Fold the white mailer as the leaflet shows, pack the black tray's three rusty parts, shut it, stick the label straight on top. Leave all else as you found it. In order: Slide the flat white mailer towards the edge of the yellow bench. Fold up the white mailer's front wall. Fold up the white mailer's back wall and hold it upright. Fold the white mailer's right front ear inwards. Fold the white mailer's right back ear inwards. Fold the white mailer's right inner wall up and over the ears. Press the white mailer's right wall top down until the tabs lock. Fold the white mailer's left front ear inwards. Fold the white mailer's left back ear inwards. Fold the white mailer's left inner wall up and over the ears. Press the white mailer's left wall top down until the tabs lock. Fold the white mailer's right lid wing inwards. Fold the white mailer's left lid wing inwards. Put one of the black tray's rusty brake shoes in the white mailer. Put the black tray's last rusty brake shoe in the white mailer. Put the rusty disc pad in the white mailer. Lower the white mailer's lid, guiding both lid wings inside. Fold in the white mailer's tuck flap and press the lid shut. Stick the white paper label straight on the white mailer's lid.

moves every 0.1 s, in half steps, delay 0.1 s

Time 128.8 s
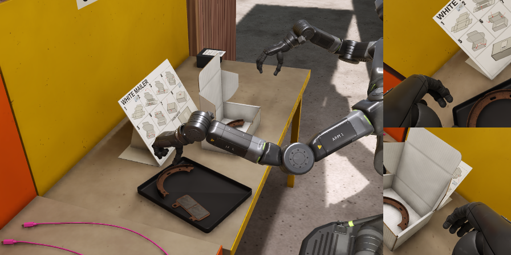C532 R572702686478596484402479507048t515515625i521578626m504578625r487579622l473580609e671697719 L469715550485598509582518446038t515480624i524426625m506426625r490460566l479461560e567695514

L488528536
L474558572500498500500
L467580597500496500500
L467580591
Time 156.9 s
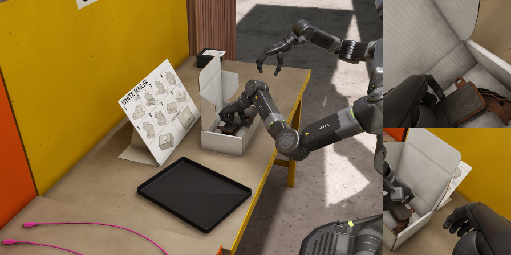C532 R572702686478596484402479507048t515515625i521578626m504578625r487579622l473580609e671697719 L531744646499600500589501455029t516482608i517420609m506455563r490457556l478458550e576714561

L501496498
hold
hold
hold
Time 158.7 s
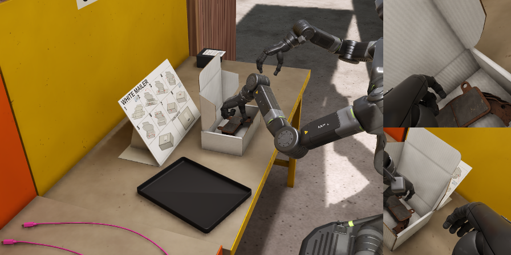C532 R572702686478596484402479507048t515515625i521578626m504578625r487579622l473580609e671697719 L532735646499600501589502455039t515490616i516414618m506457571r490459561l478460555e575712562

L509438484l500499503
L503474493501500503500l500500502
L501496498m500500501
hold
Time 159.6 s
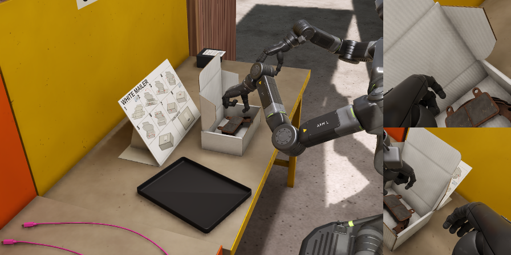C532 R572702686478596484402479507048t515515625i521578626m504578625r487579622l473580609e671697719 L533723643495600502589505455043t515492617i515413619m506457578r490460567l479461560e572709561

Lt498515502i505487501m499446536r496439547l494458545
Lt500509500i503494500m500457515r499441526l492438526
Lt500504499m500475501r501468504l495449503
Lt500501500m500488499r501486498l499477495
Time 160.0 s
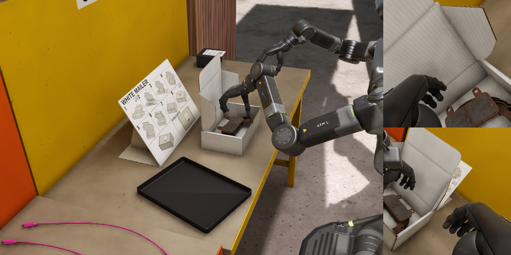C532 R572702686478596484402479507048t515515625i521578626m504578625r487579622l473580609e671697719 L533723643495600502589505455096t515511623i521394624m504405626r487408623l474422610e572709561

Lm500494500l500492496
Lr500495499l500496498
L505490480502500501500t500490501i500504501m500506500r500505500l500503502
L518476438506504501500t500485501i500510501m500512500r500512500l500509504
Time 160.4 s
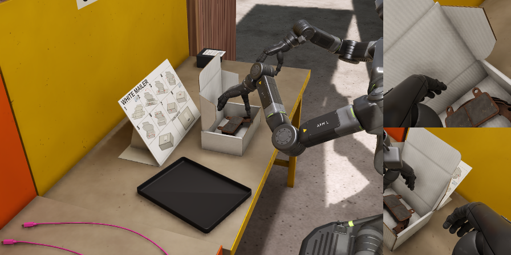C532 R572702686478596484402479507048t515515625i521578626m504578625r487579622l473580609e671697719 L533723643495600502589505455096t515512623i521394624m504393625r488394622l472398604e572709561

L525462397508506502500t500486501i500513501m500512500r500512500e491518404
L522456376510510502500t500488500i500512500m500512500r500512500l500507503e494514383
L511458371513512501500t500487500i500511500m500512500r500512500l500509502e501510377
L501462373513512501500t500494500i500511500m500512500r500512500l500508501e512506373
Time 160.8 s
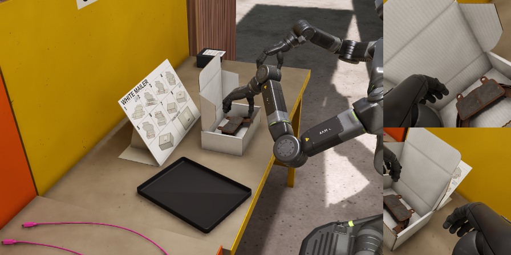C532 R572702686478596484402479507048t515515625i521578626m504578625r487579622l473580609e671697719 L536717627494600507587509452072t515495625i521409626m504408625r488408622l472407608e571712545

R503500497500502500500 L493464371513514500500t500495500i500510500m500506500r500505500l500505500
R510504487500504500500 L490462372514514502500t500497500i500505500m500505500r500504500l500504500
R516508479500508500500 L489464370514514502500i500503500
R519508473503510499500 L490464372514514502500t500494500i500504500
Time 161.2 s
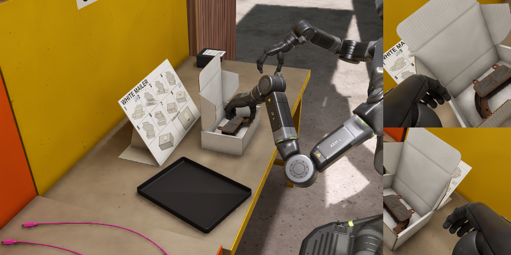C532 R573702685478596484403479508048t515515625i521578626m504578625r487579622l473580609e672697719 L536710603494598518582515445052t515487624i521421626m504419625r488419622l472417609e575712519

R514508478503508499500 L493468391513512501500t500501500i500501500m500501500
R508504486500504500500 L496480437t500501500m500501500
Lt500501500
Li500499500
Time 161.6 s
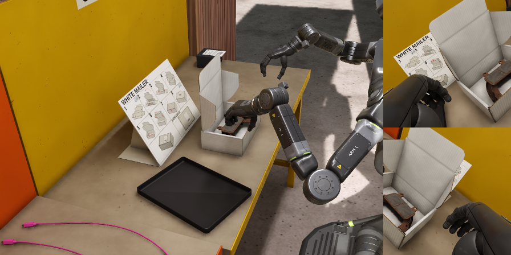C532 R576704681477596486403479513048t515515625i521578626m504578625r487579622l473580609e672698718 L534704582494596526578521441048t515485624i521423626m504421625r488421622l472419609e584709498

R501500503
hold
L501498498500502500500
hold
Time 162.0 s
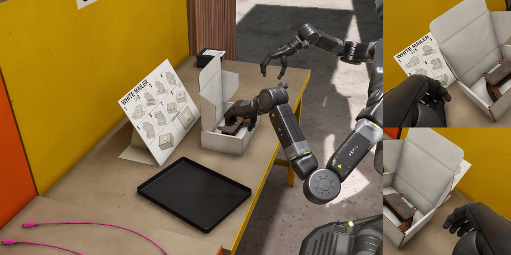C532 R576704682477596485403479513048t515515625i521578626m504578625r487579622l473580609e673698718 L534704582494596526578521441048t515485624i521422626m504422625r488421622l472419609e583709498

R499498497
R499498497
hold
hold
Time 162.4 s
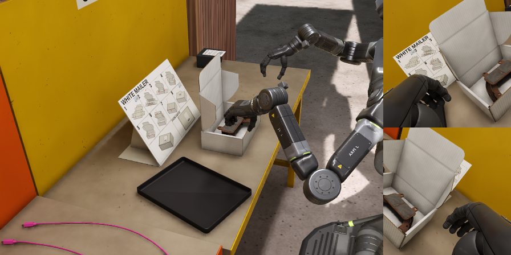C532 R575704681477596485403479513048t515515625i521578626m504578625r487579622l473580609e672698718 L534704582494596526577521440048t515485624i521422626m504422625r488421622l472419609e584709498

R464486530494494504500 L454488505508506497500
R427474559488488508500 L407476510515512496500
R401470576484486510500 L376470516520514496500
R399472572483484512500 L376472520520514496500
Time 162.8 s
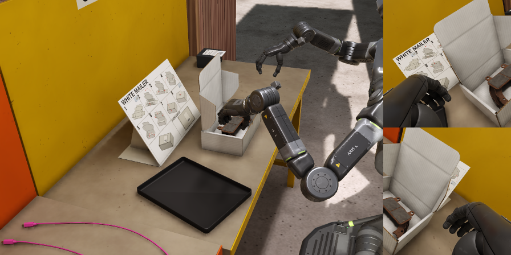C532 R569701686476595481403478510048t515515625i521578626m504578625r487579622l473580609e669698718 L526702583497595531575523438048t515485624i521422626m504422625r488421622l472419609e580708502

R391478556484484510500 L385478540519514498500
R386484533486486511500 L397484561516514499500
R380492511489488510500 L408492576514514498500
R384496498490488508500 L420494584513512500500
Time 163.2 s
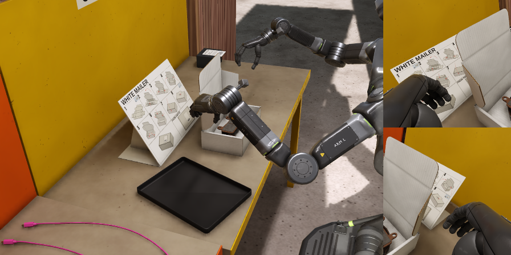C532 R546697697473591468404472502048t515515625i521578626m504578625r487579622l473580609e652697713 L502698591504591542569528434048t515485624i521422626m504422625r488421622l472419609e570703517

R407498468493492506500 L459498589509508500500
R436500438497496503500 L498500590504504500500
R467500423 L530500578
R482498424501500503500 L540498567501500503500
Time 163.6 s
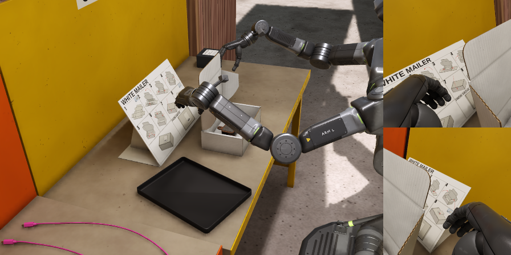C532 R527698692472588461405469498048t515515625i521578626m504578625r487579622l473580609e635694704 L492698609509588547565531431048t515485624i521422626m504422625r488421622l472419609e564698534

R490500431 L542500557
R493504439 L538502546
R511508457501500503500 L540508523502500501500
R530514468 L544514500503500503500
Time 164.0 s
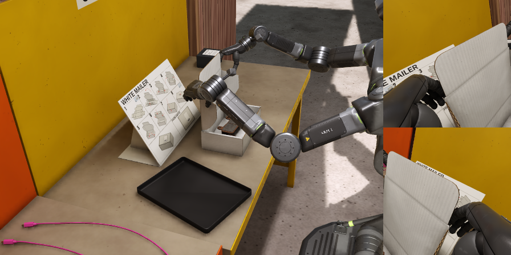C532 R524698678471587461405468498048t514515625i521578626m504578625r487579622l473580609e631697700 L500698621508588548565532431048t515485624i521422626m504422625r488421622l472419609e565701539

R543522478502500505500t501501500 L547522484504500506500
R546530481503500508500 L547528480503500508500
R545538483503500508500e552536515 L543536478503500508500
R544540485503500508500 L540540479503500508500
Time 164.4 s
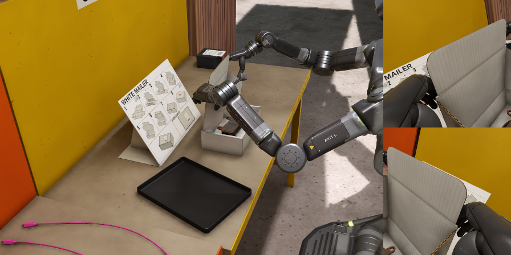C532 R531702673468587462407465497047t515516624i521578626m504578625r487579622l473580609e638703702 L508702619504587549564536432048t515484624i521421626m504422625r488421622l472419609e570709532

R540544490503500508500 L534544478503500508500
R536548493503500508500 L530548478503500508500t501501500i500502500
R530546496503500508500 L523548480503500508500
R526546501505498509500t501499500i500498499 L519548482503500508500i500503500
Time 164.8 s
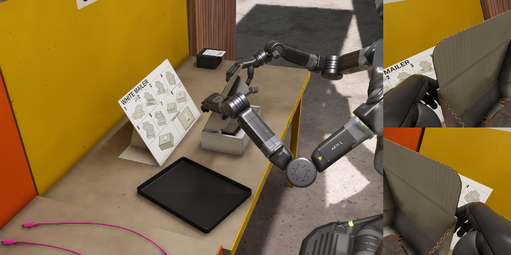C532 R538711671463586464409459497048t515516624i521580626m504578625r487579622l473580609e649710704 L515711615499586551562541433049t515485624i521420626m504422625r488421622l472419609e577717525

R522546501505500509500 L514546484503500508500
R517542501504500506500 L510542487503500508500
R512526499t499500500i499497500 L506530492i500504499
R504510500
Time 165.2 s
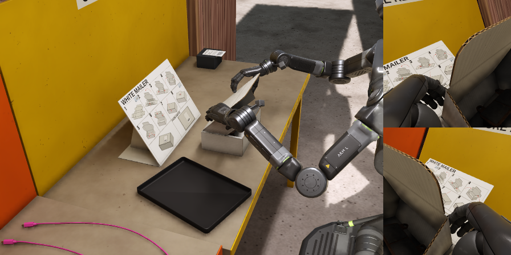C532 R543720671458584466411454496049t516515624i522579625m504578625r487579622l473580609e657715704 L518719612494584554559546434049t515485624i521420626m504422625r488421622l472419609e584723520

R500502500500500500500 Li499504500
hold
hold
hold
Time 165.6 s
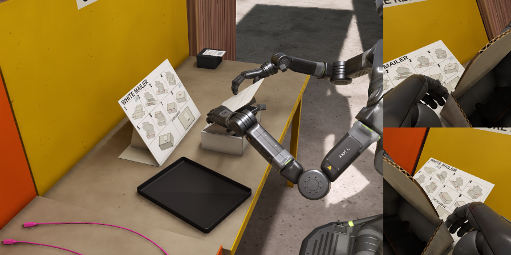C532 R543721671458584466412454495048t515515624i521578625m504578625r487579622l473580609e658716704 L519721612494584554559547434049t515485624i522422625m504422625r488421622l472419609e585724519

R505448518502504496500 L466472493498498490500t500495500i499501500m500505500r500505500l500504500
R512398527503508488500 L435448492497494479500t500490500m500510500r500510500l500509500
R525372498505520474500 L418446515495488463500t500496500i500503500m500500499r500506500l500506500
R539386448508530459500 L426472545494484451500t500492498i500507499m500501499r500505500l500505500
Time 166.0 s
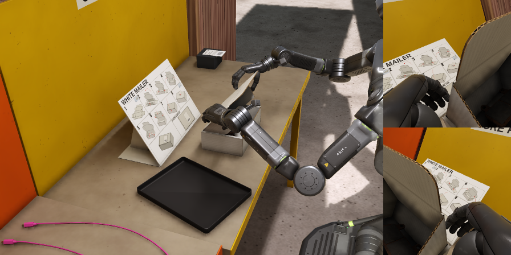C532 R544712674459586468410456497048t515515624i521578625m504578625r487579622l473580609e656711707 L512716611498585553563542435041t516481624i521422626m504427625r488426622l472423609e580719522

R547390421511538452500 L431486565493480444500t500492498i500509499m500501499r500504500l500504500
R545402413514538451500 L436494572493480448500t499497500i500503500m500504500r500503500
R527434394515536454500 L450514589493480462500i500503501m500503501
R502470371517532457500i500499501e372396424 L466534608494480475500i500502501m500503501
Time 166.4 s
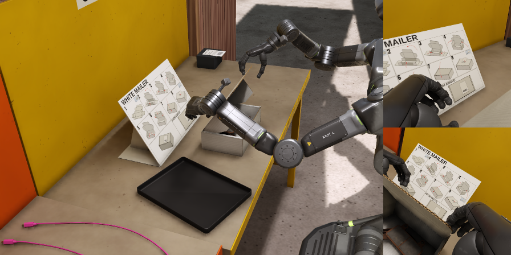C532 R552692663481596481403484517048t515515624i520578625m504578625r487579622l473581609e637696705 L499713622523583551580514442028t515473623i521430625m504429624r488432622l472429609e567704541

R481504359519526463500e389386416 L480552616493480486500t501493499i500504499m500501500
R476524366520522472500i501499500e411386415 L490560612493478490500t502476493i500512496m500506498
R500542405514514484500e454426448 L512576598492478490500t500498500i500503500m500501500
R530556450e493470492 L530584578492480488500t499509502i500496501
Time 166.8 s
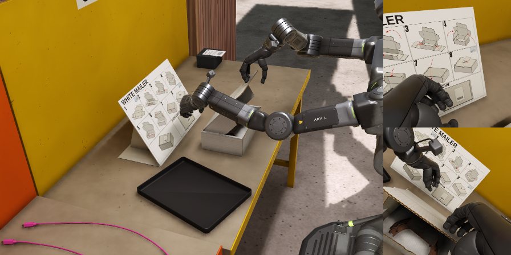C532 R551690638504600495407505536048t515515624i520578626m504578625r487579622l473581609e615674689 L493722644528581551588499453016t516465622i521436624m504432625r488432622l472430609e565693564

R548564478e512508517 L541570550495486491500i500494502m500499501
R549568485m499500500e514532517 L543546526497492497500
R542570484i500501500e512544512 L528520506
R537574482e512546508
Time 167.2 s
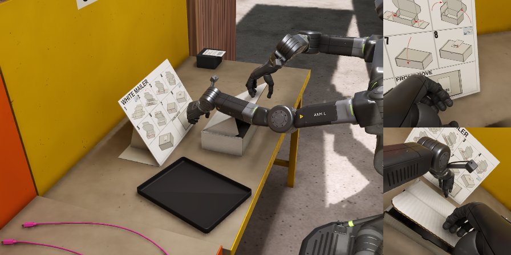C532 R558702631505600498408506539048t515515624i521577625m504579625r487579622l473581609e615673689 L500736655529582550592491462025t515473624i521433625m504433625r488432622l472430609e570696572

R531574486501500503500
R527576488502500505500
R524580491503500508500
R519578493503500508500m501499500
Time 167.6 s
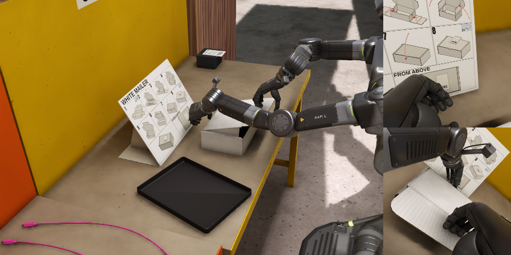C532 R564718628504600499408504539048t515515624i521578625m503579625r487579622l473581609e617682690 L501737655528582550592491462026t515474624i521433626m504433625r488432622l472430609e570698571

R511568494505500509500
R506558496505500509500
R500548500504498511500e508520502
R495546502504498511500
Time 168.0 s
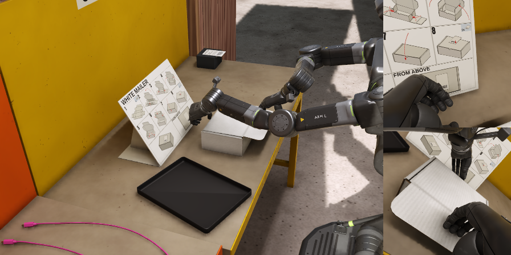C532 R566731627497600502408497539048t515515624i521578625m504578625r487579622l473581609e619690690 L501737655528582550592491462026t515474624i521433626m504433625r488432622l472430609e570698571

R491542505506500511500
R489536506506502511500
R490524507i500502500
R496514505502500501500m500502501
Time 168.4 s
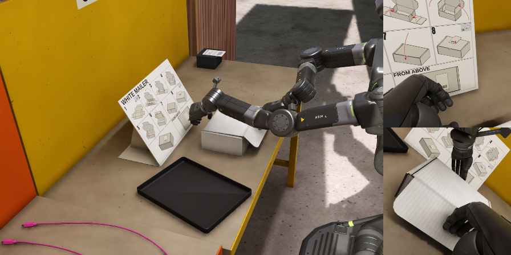C532 R564738627488599505409487538046t515515624i521576625m504577625r487579622l473581609e620693690 L501737655528582550592491462026t515474624i521433626m504433625r488432622l472430609e570698571

R512498499501500498500i500503500m500503501
R529482489501500498500i500504501m499504501
R546476481500500500500
R556478475i500503501e493500490
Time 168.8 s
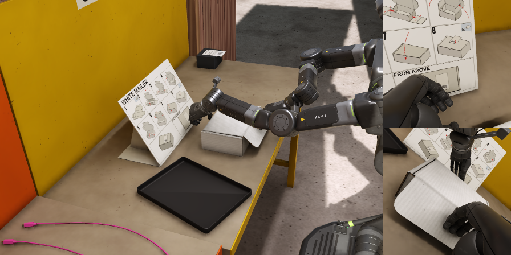C532 R566738627485599506409484538048t515515624i521578625m504579625r487579622l473581609e620694690 L501737655528582550592491462026t515474624i521433626m504433625r488432622l472430609e570698571

R562486471501500503500i500501500m500499500e491504485
R557490471e490508482
R537496482i500499500e495508487
Ri500498500m501500500
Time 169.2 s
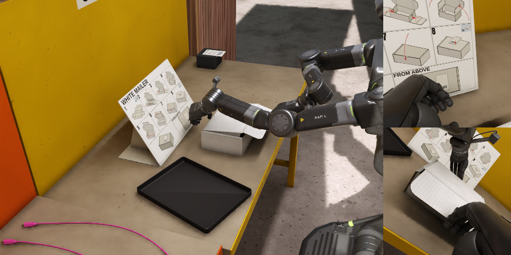C532 R577735622483598507409482538049t515515624i521581626m503579625r487579622l473581609e619695687 L501737655528582550592491462026t515474624i521433626m504433625r488432622l472430609e570698571

R503500499
hold
R503498499
hold
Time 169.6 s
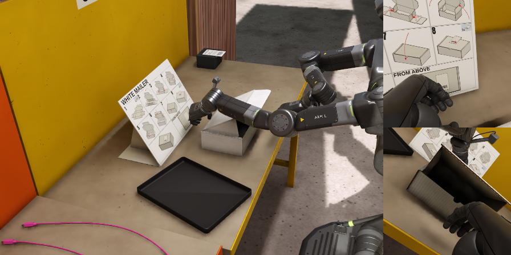C532 R579735621484598507409482538049t515515624i521579626m504579625r487579622l473581609e619695686 L501737655528582550592491462026t515474624i521433626m504433625r488432622l472430609e570698571

hold
L504498500
hold
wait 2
R497464501495500487500e492474507
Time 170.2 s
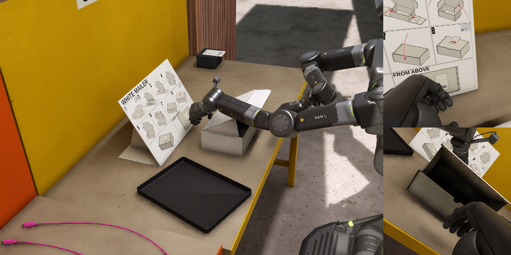C532 R579735621484598507409483538049t515515624i521579626m504579625r487579622l473581609e619695686 L501737656528582550592491462026t515474624i521433626m504433625r488432622l472430609e570698571

R494430504489500475500e483436512
R489408504486500467500e479404517
R489410504486500467500e485396517
R478414510486500467500e493396515
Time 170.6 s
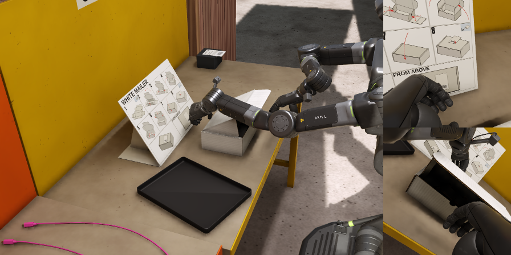C532 R578724621498600501408497538049t515515624i521579626m504579625r487579622l473581609e616685688 L501737656528582550592491462026t515474624i521433626m504433625r488432622l472430609e570699571

R467426514487500470500e500404513
R467456515490500478500e503442508
R470488513
R475518511500500500500 L503498499
